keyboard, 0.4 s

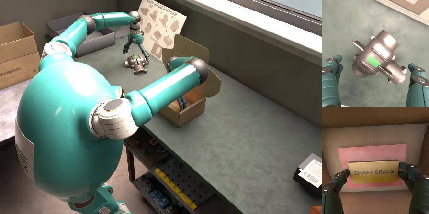R 63 956 1147, 0 100 0, 67 -1 -74, 112, tips 0 -68 145, 12 61 146, -12 62 146. L -146 923 1569, -1 100 -1, 83 0 -56, 126, tips 0 84 141, 12 -81 143, -12 -81 142. Base. Camera 982, 0 64 76, 100 0 0

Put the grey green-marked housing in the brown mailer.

R> z14 thumb 0 -5 0 index 0 6 1 middle 0 4 1 L> thumb 0 -4 2 index 0 4 1 middle 0 4 2
